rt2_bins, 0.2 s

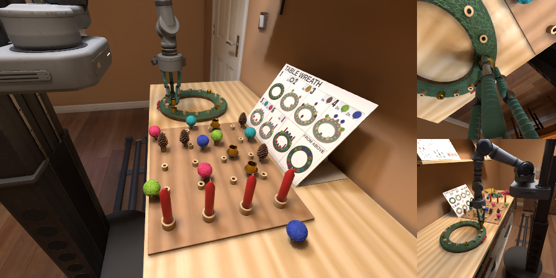R 354 288 88, 0 0 -100, 1 -100 0, 27. Base. Camera 308 -585 457, 20 80 -56, 97 -23 3

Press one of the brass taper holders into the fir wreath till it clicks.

0 128 128 118 128 128 128 220 128 128 128
